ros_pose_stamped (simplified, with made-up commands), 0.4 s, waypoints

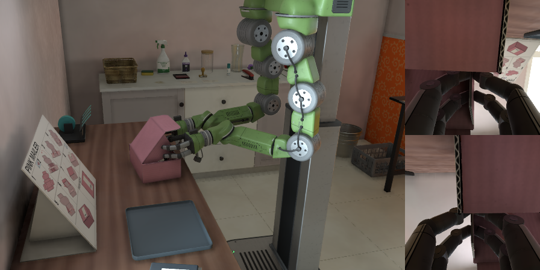R 526 -97 909, 97 20 -9, -20 98 0, 0, tips 19 -6 144, 18 6 145, -18 6 146, -18 -6 146. L 490 91 914, 96 22 -14, -22 97 -1, 0, tips 19 4 146, 18 -8 146, -18 -6 145, -18 6 145. Base. Camera 621 1380 1475, -19 -91 -36, -98 20 2
right_pose: {position: {x: 0.5256, y: -0.0968, z: 0.9094}, orientation: {x: -0.076, y: 0.736, z: 0.070, w: 0.669}}
right_gripper: {position: 0.0000}
right_thumb: {thumb_x: 0.0187, thumb_y: -0.0063, thumb_z: 0.1442}
right_index: {index_x: 0.0184, index_y: 0.0058, index_z: 0.1452}
right_middle: {middle_x: -0.0184, middle_y: 0.0062, middle_z: 0.1460}
right_ring: {ring_x: -0.0184, ring_y: -0.0057, ring_z: 0.1462}
left_pose: {position: {x: 0.4901, y: 0.0908, z: 0.9144}, orientation: {x: -0.089, y: 0.751, z: 0.070, w: 0.650}}
left_gripper: {position: 0.0000}
left_thumb: {thumb_x: 0.0187, thumb_y: 0.0043, thumb_z: 0.1455}
left_index: {index_x: 0.0184, index_y: -0.0079, index_z: 0.1461}
left_middle: {middle_x: -0.0184, middle_y: -0.0056, middle_z: 0.1453}
left_ring: {ring_x: -0.0184, ring_y: 0.0064, ring_z: 0.1449}
base: {forward: 0.0000, left: 0.0000, turn_left: 0.000}

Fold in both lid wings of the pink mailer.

right_pose: {position: {x: 0.5260, y: -0.0974, z: 0.9061}, orientation: {x: -0.077, y: 0.735, z: 0.069, w: 0.671}}
right_gripper: {position: 0.0002}
right_thumb: {thumb_x: 0.0183, thumb_y: 0.0184, thumb_z: 0.1281}
right_index: {index_x: 0.0184, index_y: -0.0311, index_z: 0.1187}
right_middle: {middle_x: -0.0184, middle_y: -0.0320, middle_z: 0.1168}
right_ring: {ring_x: -0.0184, ring_y: 0.0347, ring_z: 0.1156}
left_pose: {position: {x: 0.4873, y: 0.0921, z: 0.9061}, orientation: {x: -0.075, y: 0.733, z: 0.068, w: 0.672}}
left_thumb: {thumb_x: 0.0185, thumb_y: -0.0228, thumb_z: 0.1270}
left_index: {index_x: 0.0184, index_y: 0.0322, index_z: 0.1160}
left_middle: {middle_x: -0.0184, middle_y: 0.0323, middle_z: 0.1164}
left_ring: {ring_x: -0.0184, ring_y: -0.0317, ring_z: 0.1179}
